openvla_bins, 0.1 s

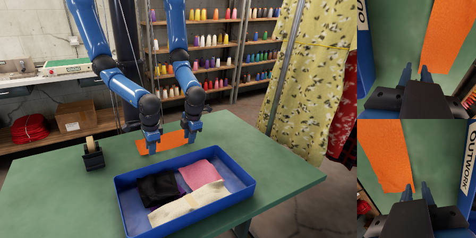R -114 124 814, -7 77 63, 41 60 -69, 27. L 48 86 876, -8 77 63, -42 -60 68, 27. Base. Camera 548, -1 -87 -49

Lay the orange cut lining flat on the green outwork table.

128 125 125 122 129 126 81 128 125 125 124 130 125 81 128 128 128
